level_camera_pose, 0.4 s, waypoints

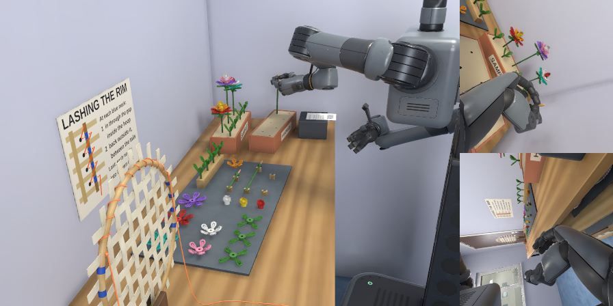R 440 550 1335, -9 -44 -89, -83 53 -18, 50, tips 17 13 124, 27 79 125, 6 80 125, -16 80 121. L 171 414 1637, -41 -4 91, 84 -39 37, 0, tips 17 -37 107, 24 -50 110, 6 -45 64, -14 -43 56. Base. Camera 1491, -2 41 91, 100 5 0
R610637584491456411417553482050t500500500i500500500m500500500r500500500 L543603659459496591584461537000t500500500i500500500m500500500r500500500 B500500500

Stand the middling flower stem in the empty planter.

Rt500499500i500501500 L543604659459497591584461537000t502494497i499508495m500501500
